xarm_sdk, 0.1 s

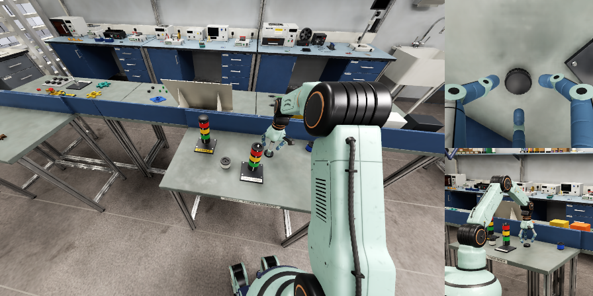R 532 -157 907, -1 1 -100, 11 99 1, 65, tips 0 -40 146, 36 20 146, -35 21 147. Base. Camera 52 195 1501, 66 -13 -74, -19 -98 0
arm.set_servo_cartesian([531.8, -157.2, 907.4, 179.6, -0.4, 173.9])
arm.set_gripper_position(391)
arm.move_thumb(0.0, -40.2, 146.2)
arm.move_index(35.6, 20.0, 146.1)
arm.move_middle(-35.3, 20.5, 146.9)
base.move(0.0, 0.0, 0.0)

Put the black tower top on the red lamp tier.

arm.set_servo_cartesian([531.9, -157.4, 886.5, 180.1, 0.1, 173.9])
arm.set_gripper_position(393)
arm.move_thumb(0.0, -39.8, 146.2)
arm.move_index(35.9, 20.1, 146.1)
arm.move_middle(-35.2, 20.5, 147.0)
